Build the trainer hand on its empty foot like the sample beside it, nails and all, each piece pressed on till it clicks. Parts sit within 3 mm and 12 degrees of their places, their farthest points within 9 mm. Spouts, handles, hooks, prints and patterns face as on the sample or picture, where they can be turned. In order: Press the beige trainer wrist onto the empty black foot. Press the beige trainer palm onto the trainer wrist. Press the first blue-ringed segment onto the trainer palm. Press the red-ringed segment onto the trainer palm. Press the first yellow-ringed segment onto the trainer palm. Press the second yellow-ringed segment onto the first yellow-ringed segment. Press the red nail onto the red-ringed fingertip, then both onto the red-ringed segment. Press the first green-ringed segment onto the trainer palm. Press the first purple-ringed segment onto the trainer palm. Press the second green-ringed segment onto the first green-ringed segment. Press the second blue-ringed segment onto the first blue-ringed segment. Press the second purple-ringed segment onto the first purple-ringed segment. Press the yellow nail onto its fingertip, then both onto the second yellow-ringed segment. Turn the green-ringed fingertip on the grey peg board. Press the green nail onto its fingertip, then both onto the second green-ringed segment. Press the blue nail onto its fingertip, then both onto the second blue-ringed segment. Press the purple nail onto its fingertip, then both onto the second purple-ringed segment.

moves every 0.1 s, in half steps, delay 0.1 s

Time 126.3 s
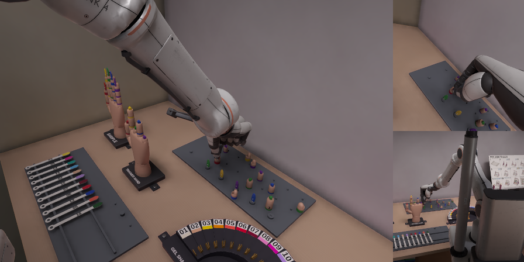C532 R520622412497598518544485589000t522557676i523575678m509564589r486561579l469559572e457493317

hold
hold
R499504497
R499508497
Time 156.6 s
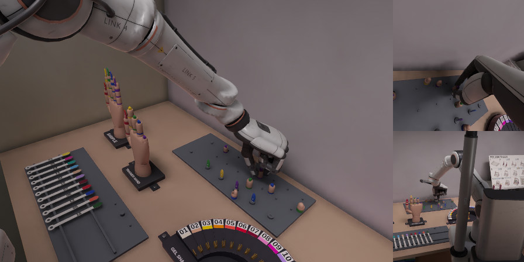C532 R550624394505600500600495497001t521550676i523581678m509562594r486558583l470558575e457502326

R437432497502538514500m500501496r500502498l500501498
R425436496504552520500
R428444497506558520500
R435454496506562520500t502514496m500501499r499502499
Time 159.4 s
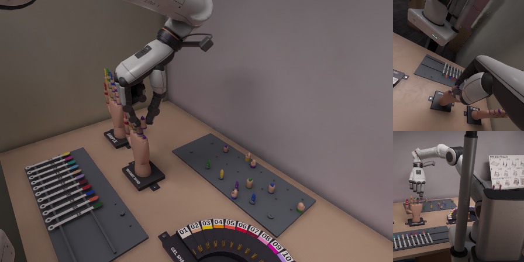C532 R467583394495600497411494456002t522550676i523581678m509564589r485561580l469559572e445497330

R499498497
hold
hold
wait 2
R497502496500498500500
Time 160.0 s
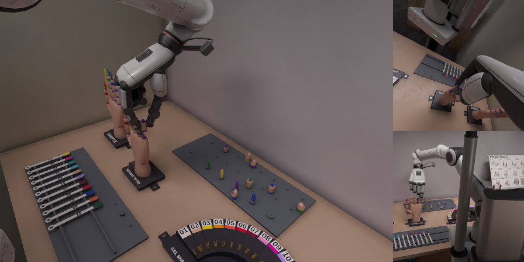C532 R467584394494600497411493456002t522550676i523581678m509564589r485561580l469559572e445497330

R497508496500496500500
R497512496501496498500
R498512495
R497508496
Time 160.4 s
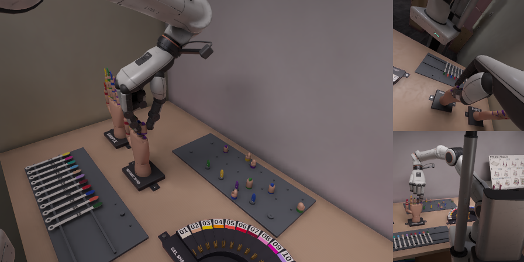C532 R467587394495600497412494454002t522550676i523581678m509564589r485561580l469559572e445498330

R499506497
R499506497
R499506497
R499506497
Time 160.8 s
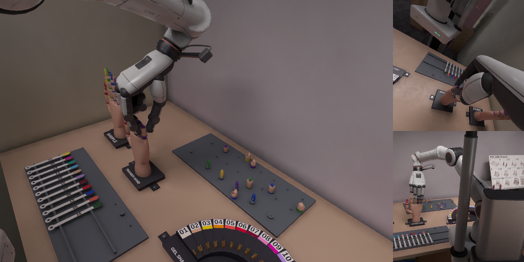C532 R467589394495600497412494454002t522550676i523581678m509564589r485561580l469559572e445498331

R499506497
hold
R499500497
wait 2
R499502497t502519494i503482494m500500501
R499506497t504533487i506469486m500500502r500500501l501500501
R499510497t506544480i509458478m500500501
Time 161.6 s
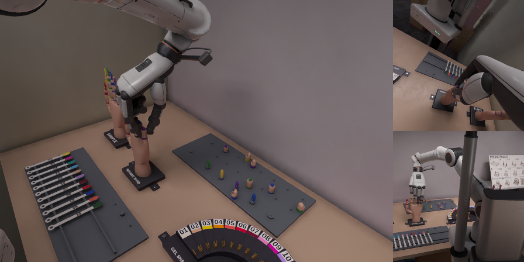C532 R467590394495600497412494454002t522550676i523581678m509564589r485561580l469559572e445498331

R499516497r500500499
R499524497i509458478m500500499
R499530497t505543480l500500499
R499534497
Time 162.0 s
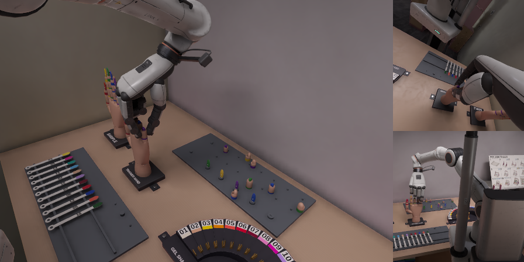C532 R467591394495600498411494454000t522551676i523581678m509564590r485561580l469559573e445499331

R499536497
hold
R499536497
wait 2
R500526496
R500514496
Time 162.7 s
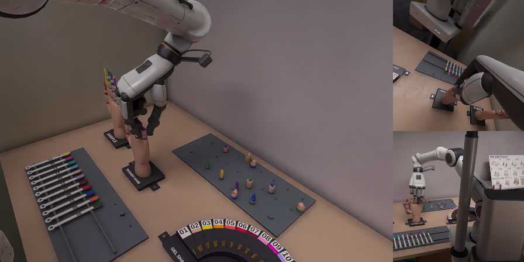C532 R467591394495600498411495454000t522552675i523581678m509564590r485561579l468559572e446499331

R499506497
R499498497
R497494496
R499492497
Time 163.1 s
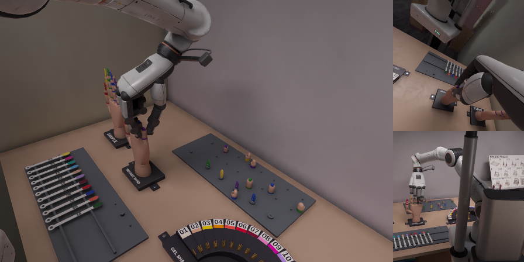C532 R467591394495600497412494454000t522551676i523581678m509564590r485561579l468559572e445499331

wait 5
Rt502523492i504477491
Rt501500500i500499500
Rt500499500i500501500
Rt500499500i500501500
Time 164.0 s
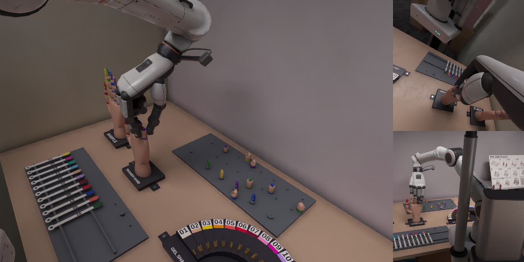C532 R467590394495600497412494454001t522550676i523582678m509564590r485561579l468559572e445498331

Rt500499499i500501499
Rt500498499i500502499
Rt500494500i499506500m500498504r500500504l501498504
Rt500495501i499507500m500497506r500498505
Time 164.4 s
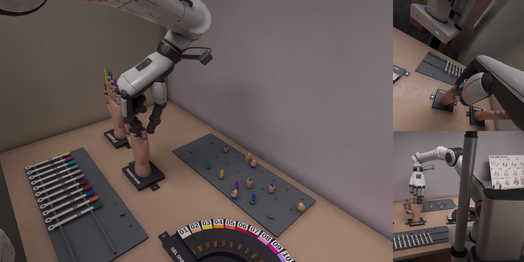C532 R467590394495600497412494454005t521548676i523584678m509564590r485561579l468559572e445498331

Rt500497501i499504500m499499511r500497510l501497508
Rm499500509l500499505
Rr500500505l501499503
Rm500500503r500500503l501500502
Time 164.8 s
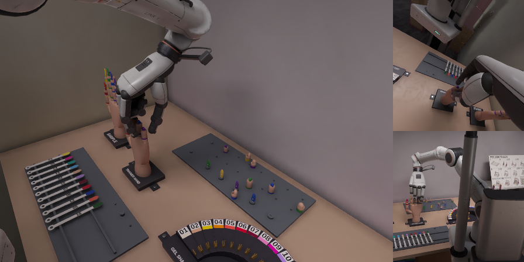C532 R467590394495600497412494454012t521543677i522590678m509561600r486558589l469556580e445498331

Rm500500503r500500503l501500502
Rm500500503l501500502
Ri500499500m499501503r500499502l501500503
R497488496i501500500
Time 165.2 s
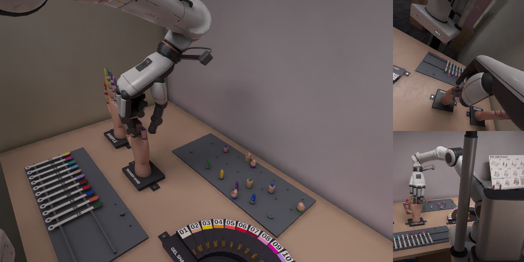C532 R467590394495600497412494454011t521543677i522590678m509561604r486558592l469556582e445498331

R497470496t501510498i502491498m499500499r500500499l500500501
R502456496500498500500t500502500i500499500m499500500r500500501l500500501
R506456496500498500500t500503500i500498500
R522470495502494496500t499500501i500500501r500500501
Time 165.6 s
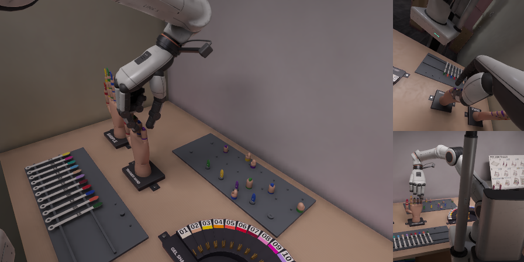C532 R467584394495600497412494453004t522549676i523585677m508562604r486557593l470556584e445497330

R544488492503488495500m500500501
R565506488506476492500t501510497i502490497m500500499r500500498l501500499
R581518487509462486500t502525491i504476491m500500496r500500496l501500496
R582522485512452484500t500502500i500499500m499500500r500501500l501500500
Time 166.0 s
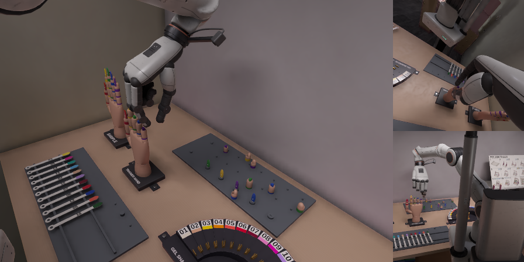C532 R477582393499600500417499444001t521550676i524584677m508562605r486557594l470556585e447498330

R576522485516444481500t500506499i500496499m500500499r500501498l500500499
R567522485517440483500t500499501i499502501m500500495r500500496l501501496
R560518486518438486500t499491502i499507502m500500502r500500502l500500501
R557520487516436490500i499508503m500500503r500500503
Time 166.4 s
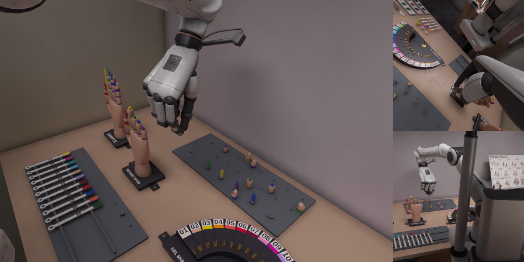C532 R494587391507599513446515417000t522558674i525577675m507562602r486558590l470556582e447496328

R553518490511436494500t500492502m500500503r500500503l500500503
R553518491506434496500m500500501r500500501l500500501
R552518493502434496500m500500501
R551518495497436496500
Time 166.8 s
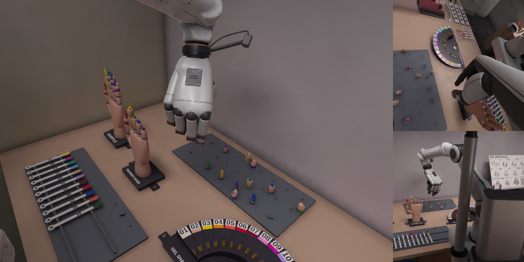C532 R506592389500597525492525403003t521548677i524585678m508562604r486557593l470556584e446492324

R551520495491436496500
R553524496486436493500
R553526496485438491500
R556530498484440486500
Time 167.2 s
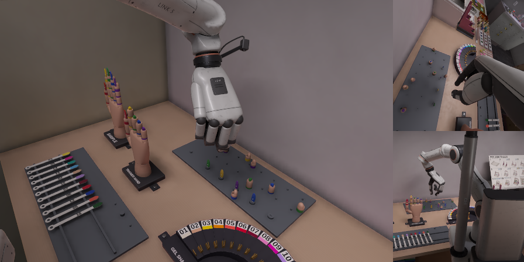C532 R517596388491598516539519410004t522548677i524585678m508562605r486557593l470556584e448494326

R563536497483440481500i499500500m501500500
R568546496484446482500
R569554495488456483500i499500500
R556558493492468485500i499500500
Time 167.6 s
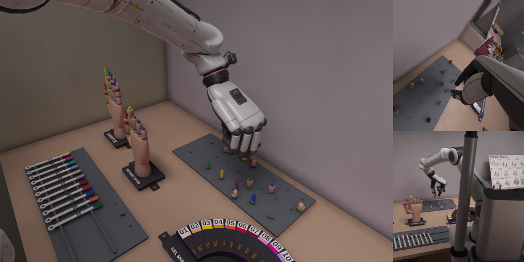C532 R531605387496600501576503435004t522548677i524585678m508562605r486557593l470556584e449498327

R533550496497480488500i499500500
R514534498500490491500
hold
hold
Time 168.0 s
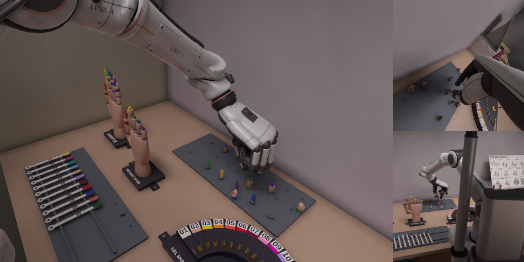C532 R541615386504600496586495449004t522548677i523585678m509562605r486557593l470556584e452502329

hold
hold
hold
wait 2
R499506497
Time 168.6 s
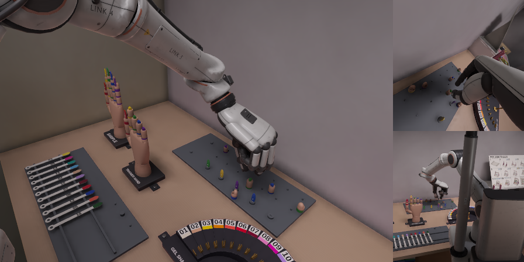C532 R541616386505600496586494449004t522548677i523585678m509562605r486557593l470556584e452502329

R499514497t500498500i499502500
R501520498500498500500t500496500i499504500
R501524498
R499528497
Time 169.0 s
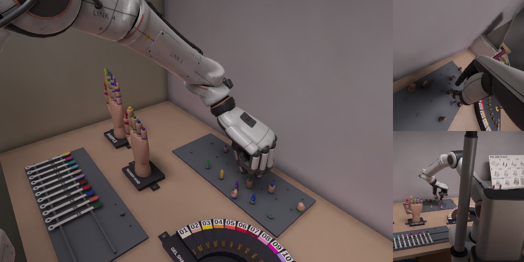C532 R541619386505600496586494449006t521547677i522586678m509562605r486557593l470556584e453503330

R499528497t500499500
R499526497
R498522499502500501500
R498518499
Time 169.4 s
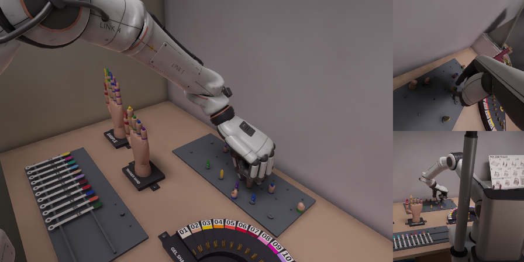C532 R541625386505600496586494449009t521544677i522588678m509562606r486557593l470556584e454507331

R499512497t500503500i500497500
R499506497t500505500i501495500
R499502497t500505500i501494500
Rt500505500i501494500
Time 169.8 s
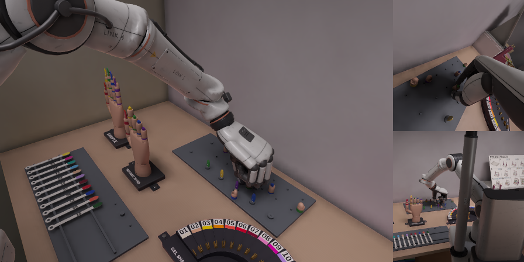C532 R541629386504600497586495449006t521547677i522585678m509562605r486557593l470556584e455509332

Rt500503499i500496499
Rt501509497i501491497m500500497r500500497l501500498
Rt501514495i502487495m500499495r500500496l501501496
Rt501516495i502486495m500500495r500500496
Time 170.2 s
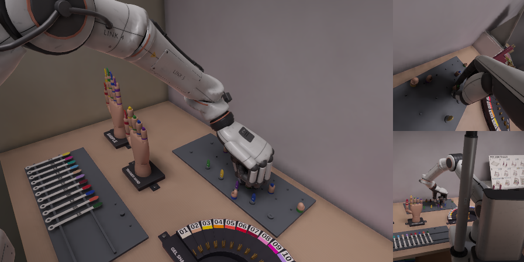C532 R541629386504600497586495449003t521548677i522583678m509562605r486557593l470556584e455509332

Rt501516495i502486495m500500495r500500496l501501496
Rm500500495r500500496l501501497
Rr500501496l501501497
Rm500500496r500501496l500501497
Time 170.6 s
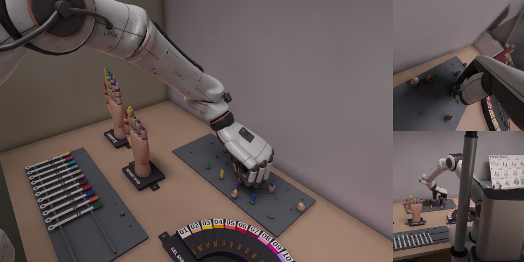C532 R541629386504600497586495449002t521549676i522582678m509562598r486557587l470557579e455509332

Rm500500496r499501496l500500497
Rm500500496r499501496l500501497
Rm500500496r499501497l500501497
hold
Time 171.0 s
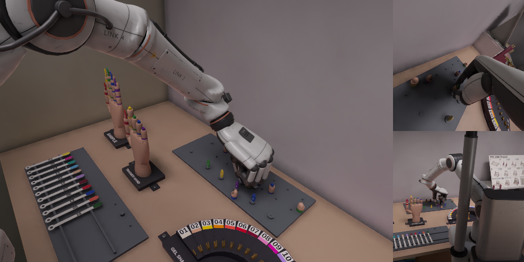C532 R541629386504600497586495449002t521549676i522582678m509562594r486558583l470558575e455509332

Rm500501497r500502498l500501498
hold
hold
hold
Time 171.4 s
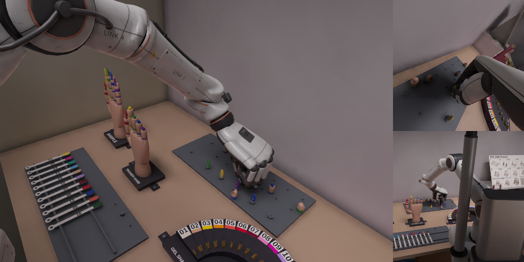C532 R541629386504600497586495449003t521549676i522582678m509563590r486560580l469560572e455509332

hold
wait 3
R499482497
R496462498500498500500
R486438502500494500500
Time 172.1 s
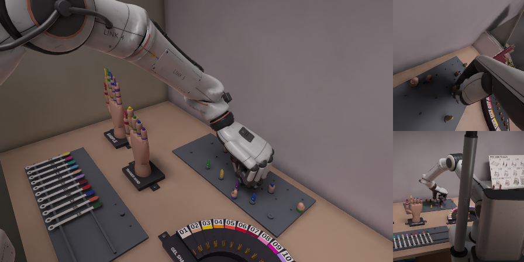C532 R541628386504600497586495449003t521549676i522582678m509563590r486560580l469560572e455508332

R470426503500488500500
R448420507500480500500
R431418510500472500500
R422424512500460500500
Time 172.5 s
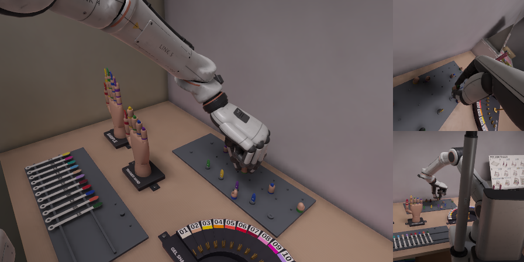C532 R534613388505600497590494458003t521549676i522582678m509563590r486560580l469560572e448495327

R416432514500450500500
R416438514499444502500
R419444513499442502500
R423452513499440502500
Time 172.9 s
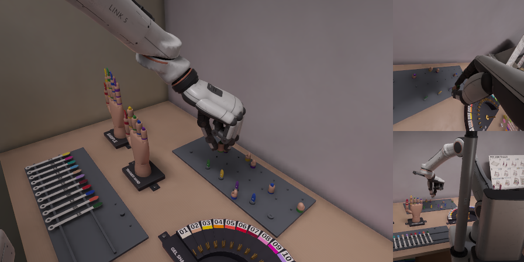C532 R517598391506600499599494492003t521549676i522582678m509563590r486560580l469560572e435479315

R426456512501438503500
R423458513501438503500
R419456513501440503500
R412456514501442503500
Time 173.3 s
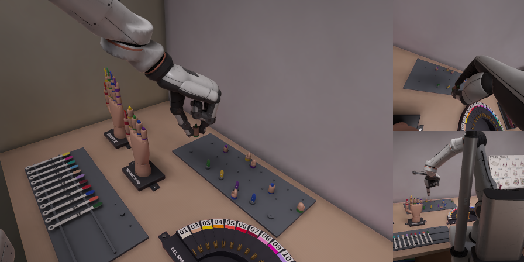C532 R500588394506600501592494538003t521549676i522582678m509563590r486560580l469560572e425469301

R406456516501444503500
R403458519501454503500
R405462519501464503500
R410470518501474503500
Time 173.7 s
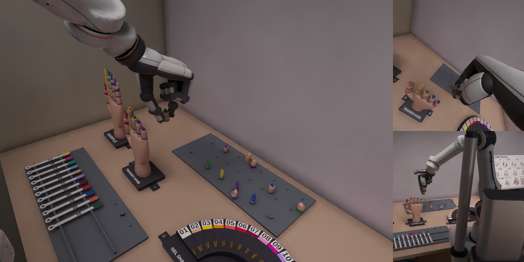C532 R480579398505600503570494571003t521549676i522582678m509563590r486560580l469560572e417464289

R423480515500484504500
R442496510500490504500
R464504507
R483506503501498503500
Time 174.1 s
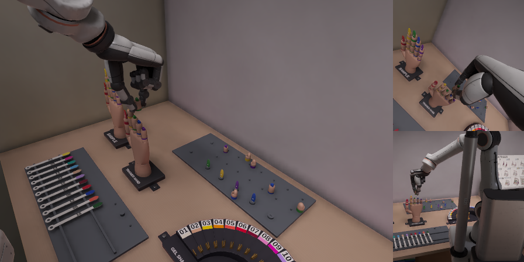C532 R463575401505600504559494581003t521549676i522582678m509563590r486560580l469560572e413462284

R496502500501498503500
hold
hold
hold
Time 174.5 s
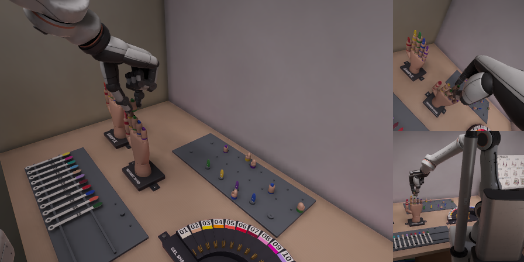C532 R461576402503600504558494581003t521549676i522582678m509563590r486560580l469560572e413462284

hold
hold
R499504497
R498508499500498500500
R500510500498498499500
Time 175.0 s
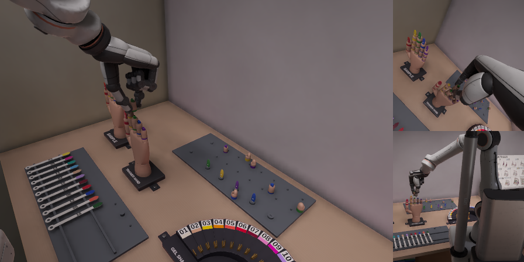C532 R460576402503600504558495581003t521549676i522582678m509563590r486560580l469560572e413462284

R501512498
R499510497
R499508497
R501506498
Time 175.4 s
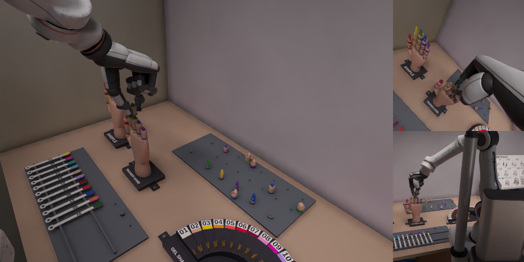C532 R460579402503600503557495582003t521549676i522582678m509563590r486560580l469560572e414463286

R501508498
R501508498
R499506497
R499502497
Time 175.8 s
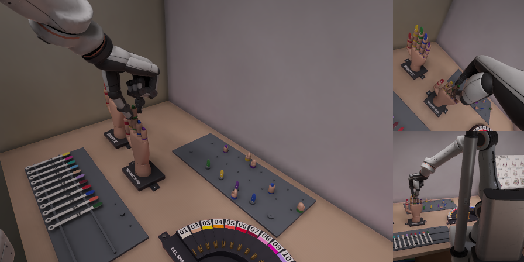C532 R461581402504600504557495582003t521549676i522582678m509563590r486560580l469560572e414463287

hold
hold
R501502498t503526491i504474490m500500501r500500501l501499501
R501506498t505541483i508461481
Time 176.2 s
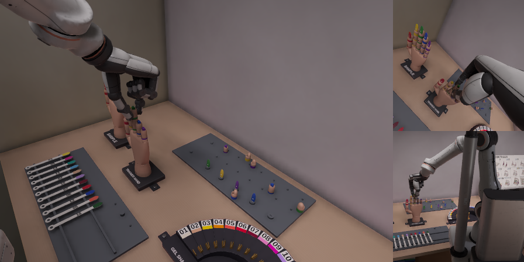C532 R460581402504600504557495582003t521549676i522582678m509563590r486560580l469560572e414463287

R499510497t506545480i509457478r499501500
R499516497m500501499
R499522497i509457477l500501499
R500528496r500501499
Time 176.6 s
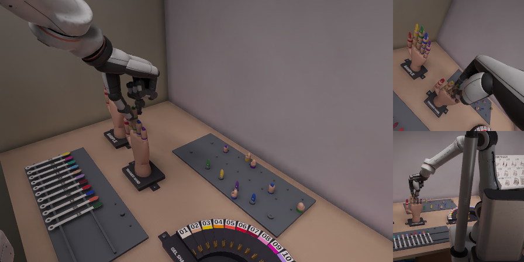C532 R460582402504600504557494582001t521550676i523582678m509563590r485561580l469559573e414463288

R500532496t506544479
R502534496
hold
R502534496
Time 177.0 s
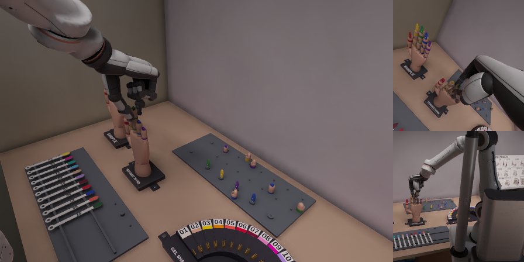C532 R460582402504600505557494582001t521550676i523582678m509564589r486561580l469560572e414463288

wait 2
R502524496
R502514496
R501506498
R499498497
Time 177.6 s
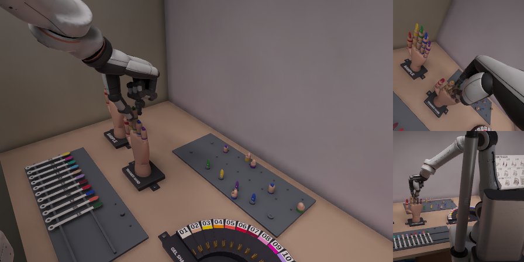C532 R460582402504600504557494582001t521550676i523582678m509564589r486561580l469560572e414463288

R499494497
R501492498
hold
hold
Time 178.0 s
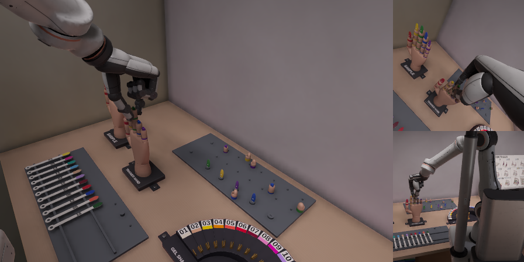C532 R460582402504600503557495582001t521550676i523581678m509564589r486561580l469560572e414463288

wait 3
Rt502524492i504477491
Rt499500500i500499500
Rt500499500i500501500
Rt500499500i500502500
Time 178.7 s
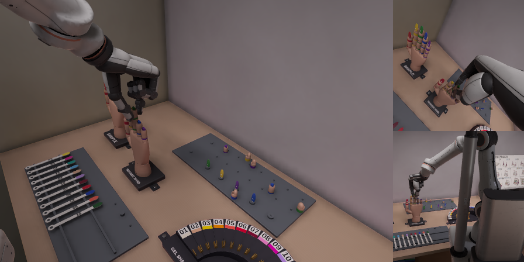C532 R461581402504600504557495582004t521548677i522583678m509564589r486561580l469560572e414463287

Rt501499499i500502499
Rt501499499i500502499
Rt501495500i499507500m500498504r500497504l501497503
Rm500499505r500496505l500498504
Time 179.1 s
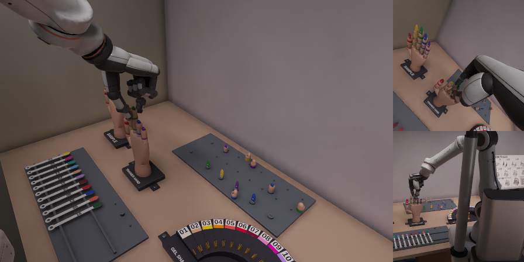C532 R461581402504600504557495582007t521546676i523585677m509564590r486561580l469560572e414463287

Ri499504501m500498510r500497510l501497508
Rt500499500m500500507l500499505
Rr500499505
Rm499500503r500500503l501500502
